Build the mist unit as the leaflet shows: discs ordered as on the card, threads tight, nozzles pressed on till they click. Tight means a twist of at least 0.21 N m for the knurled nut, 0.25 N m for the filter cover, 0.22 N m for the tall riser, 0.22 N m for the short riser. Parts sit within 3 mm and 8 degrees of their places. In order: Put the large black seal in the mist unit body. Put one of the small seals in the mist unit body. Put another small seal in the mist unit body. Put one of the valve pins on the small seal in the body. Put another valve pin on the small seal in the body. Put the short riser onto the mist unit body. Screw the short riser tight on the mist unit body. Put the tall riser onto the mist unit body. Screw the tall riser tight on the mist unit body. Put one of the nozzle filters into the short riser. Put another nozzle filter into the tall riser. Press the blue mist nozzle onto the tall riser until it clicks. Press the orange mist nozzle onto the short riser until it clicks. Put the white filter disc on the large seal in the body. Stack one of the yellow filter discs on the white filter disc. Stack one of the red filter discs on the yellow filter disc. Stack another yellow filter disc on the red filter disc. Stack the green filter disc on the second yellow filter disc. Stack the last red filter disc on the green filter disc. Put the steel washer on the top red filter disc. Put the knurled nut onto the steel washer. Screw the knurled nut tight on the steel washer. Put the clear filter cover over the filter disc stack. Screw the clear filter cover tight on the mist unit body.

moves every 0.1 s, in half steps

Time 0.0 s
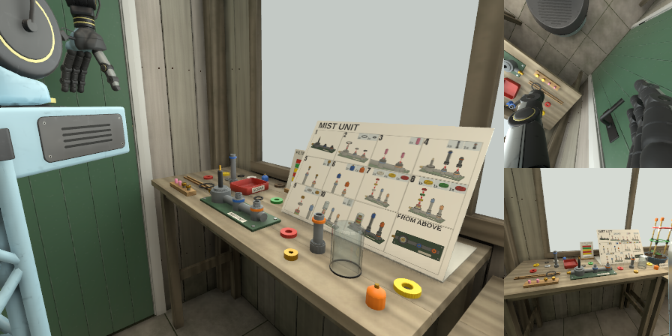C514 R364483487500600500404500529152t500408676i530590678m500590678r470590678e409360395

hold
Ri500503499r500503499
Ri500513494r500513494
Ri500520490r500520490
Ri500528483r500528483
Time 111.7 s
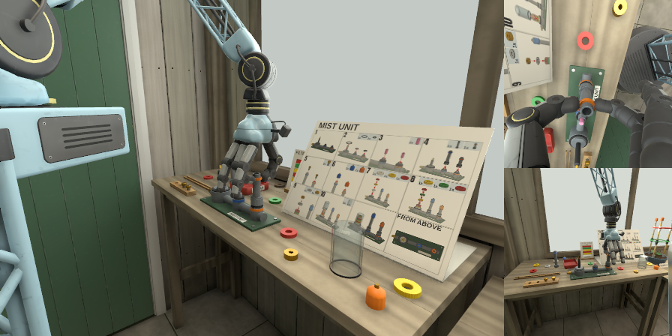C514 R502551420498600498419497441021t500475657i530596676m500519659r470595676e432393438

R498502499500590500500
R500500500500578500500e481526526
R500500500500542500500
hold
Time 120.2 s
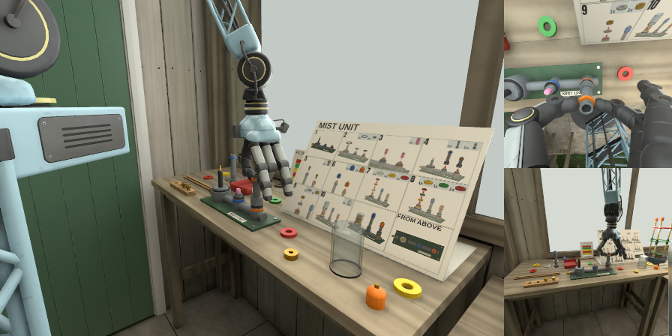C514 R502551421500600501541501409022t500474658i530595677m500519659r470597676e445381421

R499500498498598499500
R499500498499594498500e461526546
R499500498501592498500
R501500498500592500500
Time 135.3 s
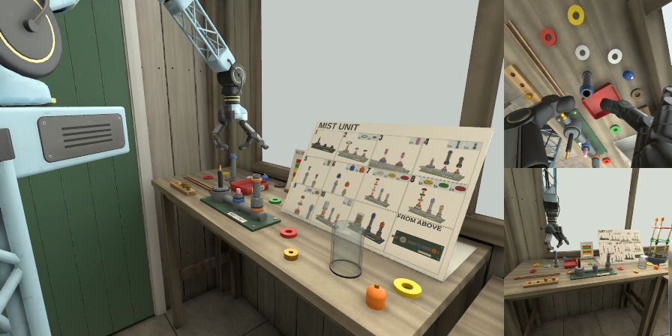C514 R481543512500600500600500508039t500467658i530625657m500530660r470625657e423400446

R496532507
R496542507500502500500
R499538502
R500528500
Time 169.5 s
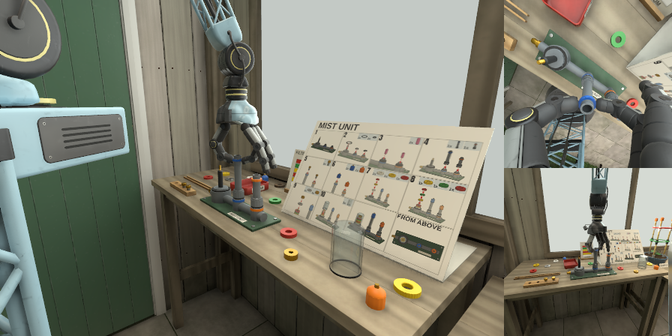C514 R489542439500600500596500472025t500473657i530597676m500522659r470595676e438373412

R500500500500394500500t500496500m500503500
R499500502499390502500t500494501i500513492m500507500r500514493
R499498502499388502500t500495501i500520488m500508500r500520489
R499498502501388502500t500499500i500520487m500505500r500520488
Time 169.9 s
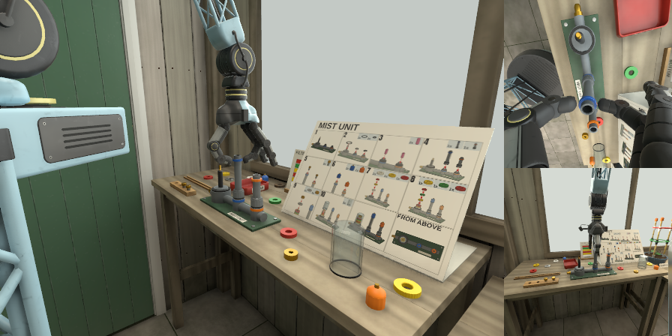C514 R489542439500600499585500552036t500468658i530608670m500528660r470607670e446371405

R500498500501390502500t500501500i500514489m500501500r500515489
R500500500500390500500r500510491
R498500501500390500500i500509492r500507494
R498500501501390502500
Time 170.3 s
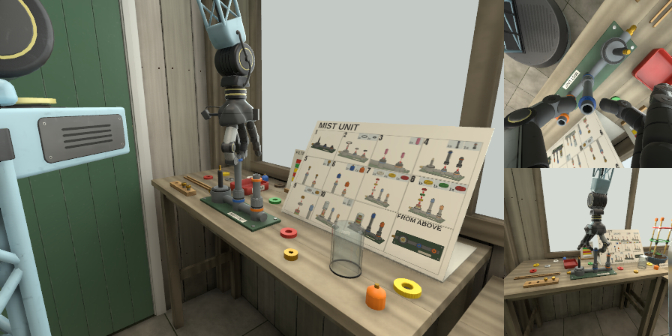C514 R488542439500600499518500598036t500469657i530617663m500529660r470622659e453371399

R500500500501390502500r500503498
R501500498500390500500
R498500499500390500500
R498500499501398502500
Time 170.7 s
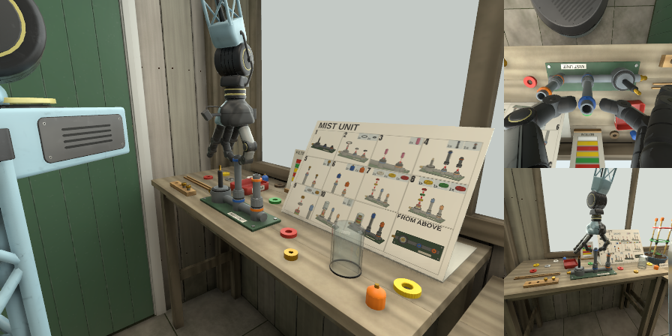C514 R488542439501600499438501578036t500469658i530623659m500529660r470625657e461371392

R501500498501436502500
R500500500500478500500
hold
hold
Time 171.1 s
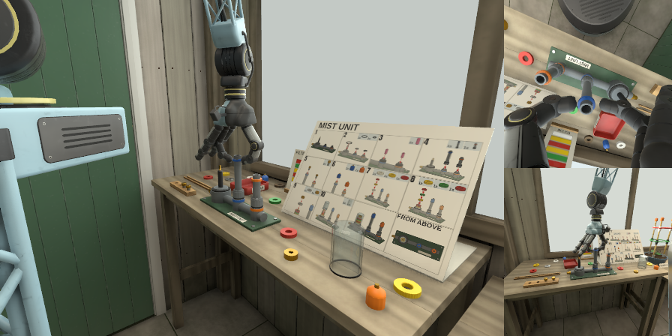C514 R488542439500600499418500557036t500469658i530623659m500529660r470625657e464372389

Rt500501500i500502498m500499500
R500500500500502500500t500505500m500496500
R500500500500504500500
Ri500502498m500496500
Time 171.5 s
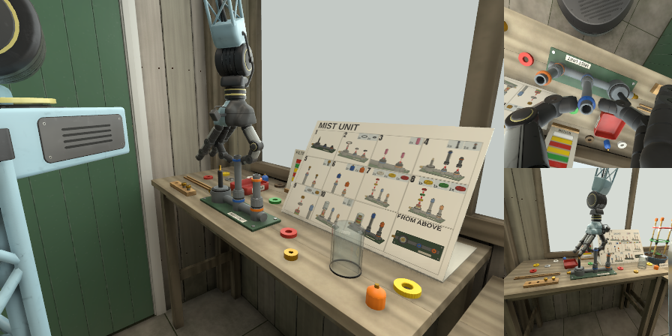C514 R488542439500600499419500559031t500472658i530622659m500526660r470625657e464372389

R500498500500502500500t500498500m500496500
R498498499500502500500m500496500
R498500499500504500500m500496501
R500500500500504500500m500496501
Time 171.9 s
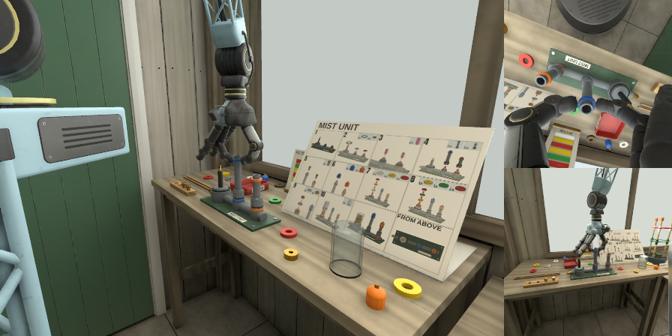C514 R488542439500600499420500560028t500471658i530622660m500522660r470625657e464372389

R502500501500512500500t500503499m500497499
R502500501500524500500t500510497i500499500m500488494r500496503
R500500500500534500500t500515494i500496503m500480488r500493506
R500500500500540500500t500515493i500493505m500478486r500492506
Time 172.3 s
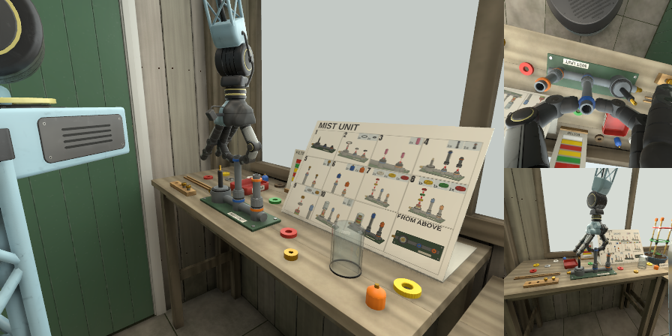C514 R488542439500600500431500572023t500474657i530617663m500520659r470621660e462372391

R500500500500544500500t500515493i500494504m500477487r500492506
R500500500500544500500i500496503r500492506
R502498501500544500500r500492505
R500498500500544500500i500501499m500477488r500492505
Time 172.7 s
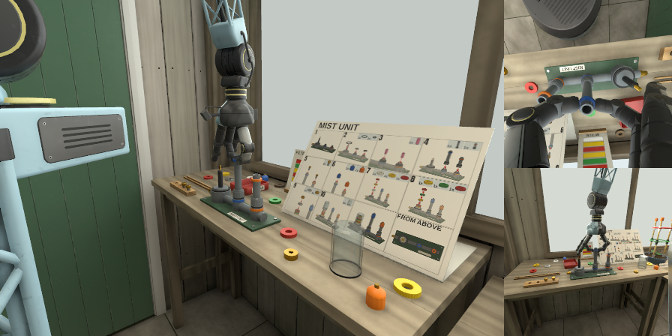C514 R488542439500600500459500591021t500475657i530608671m500520659r470612667e460371393

R501500498501544498500r500492505
R501500498498542499500r500492505
R500500500498544499500r500492505
R502500501500544500500r500492504
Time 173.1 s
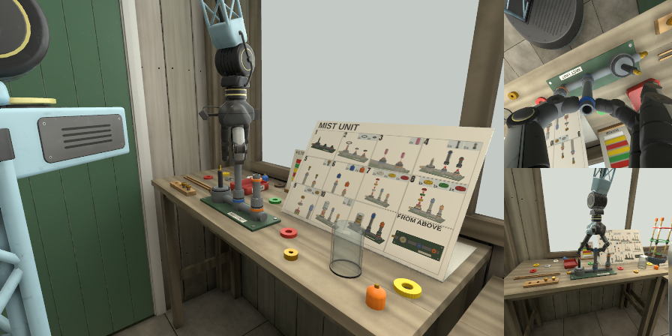C514 R488542439500600500490500600021t500475657i530603673m500520659r470602673e456371396

R501498498500544500500
R501500498500542500500
R500500500500532500500i500505497r500497501
R501500498500522500500
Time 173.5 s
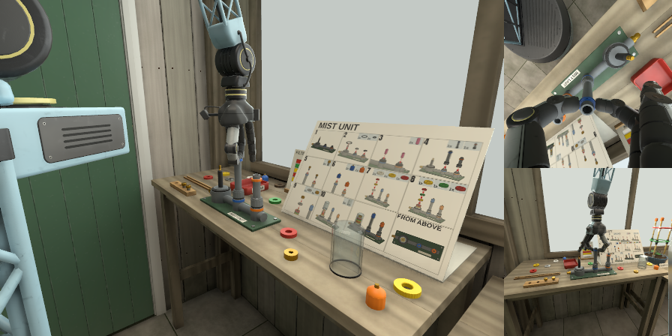C514 R488542439499600500518500598021t500475657i530604673m500520659r470596676e454371398

R502500499500490500500
hold
hold
hold
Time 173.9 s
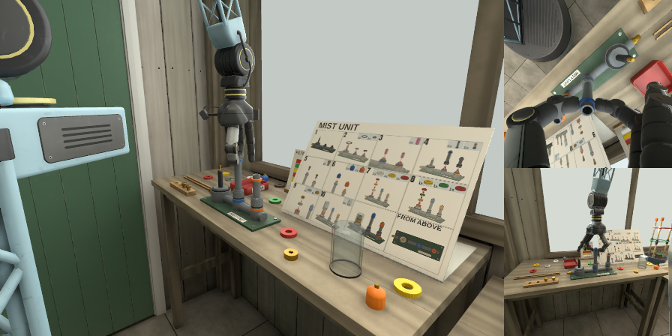C514 R488542439500600500514500599021t500475657i530608670m500520659r470594676e454371398

hold
R500500500
R500500500
hold
hold
R500500500
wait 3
R502500499t500510495m500483492
R504500499t500503499m500495498
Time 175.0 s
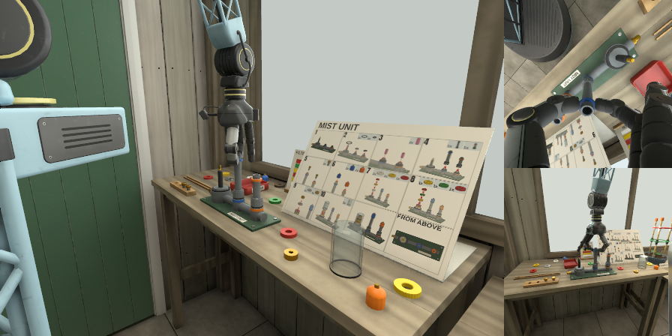C514 R488542439500600500514500599022t500475657i530608670m500520660r470594676e454371398

R504500499t500499500m500499500
R504498499m500500499
R502486499t500499500m500500499
R498474499
R473474501t500497500m500502500
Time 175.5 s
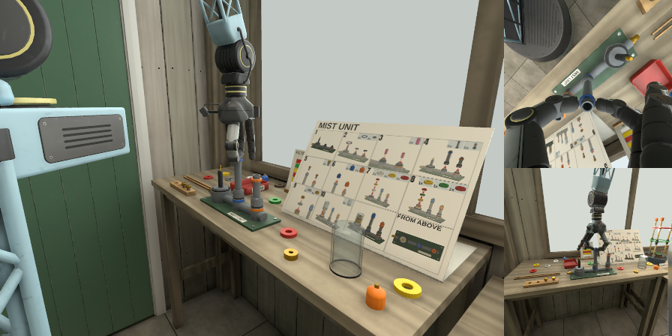C514 R488539439500600500514500599025t500473657i530608670m500522659r470594676e453369396

R443486506t500494500i500506496m500508500r500511494
R412512512t500494500i500507495m500509501r500517491
R394532520r500517491
R395544537i500510492r500515490
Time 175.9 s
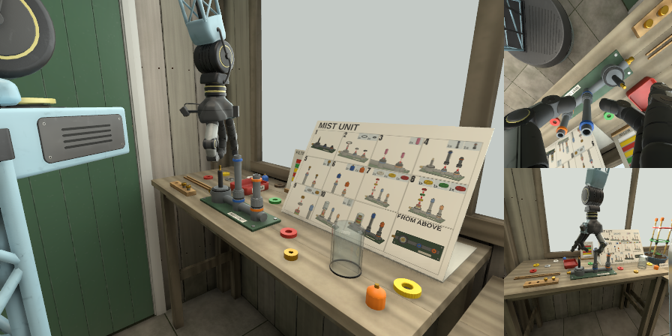C514 R471541442500600500514500599038t500468657i530613666m500529660r470609669e444368399

R410544553500494500500i500509492r500514490
R430542560500466500500t500500501i500509492r500511491
R449536561500434500500i500508493r500507494
R460530558502410501500i500508493
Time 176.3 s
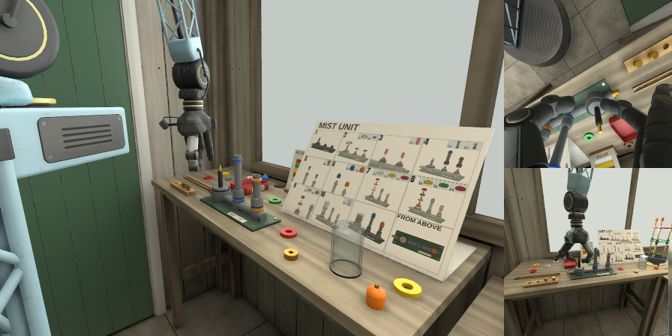C514 R455550454500600499489501599040t500467658i530620661m500530660r470621660e440374413

R467526555501398502500i500505496
R472524551501396502500r500503497
R477522550502396501500
R478522552502396501500
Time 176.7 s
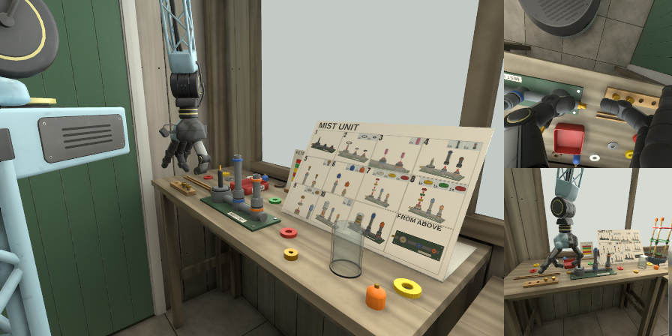C514 R449555466500600500422500562040t500467658i530624657m500530660r470619662e446381419

R476522552502396501500r500503497
R476524554501396502500
R473526555501402502500r500503497
R476526552502426501500r500507494
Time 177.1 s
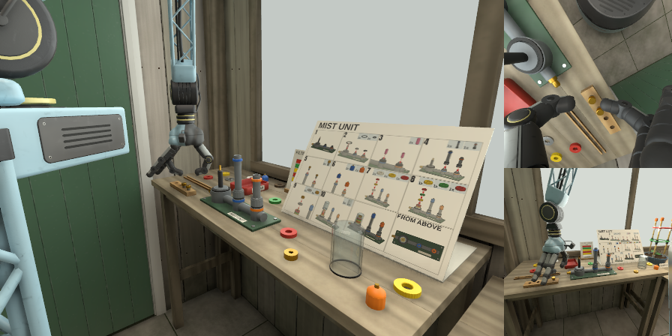C514 R443560477500600499401500489040t500467658i530624657m500530660r470618663e456390425

R481524542502452501500r500507494
R488522522502476501500r500508493
R498520506r500503497
R500512500
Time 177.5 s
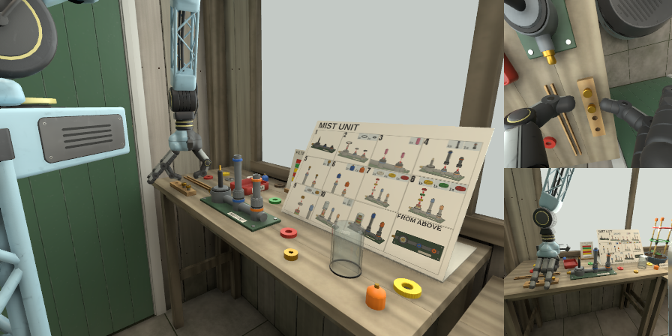C514 R441565483500600500406500466040t500467658i530624657m500530660r470625657e458396430

hold
hold
hold
hold
R501506498t500504500m500497500
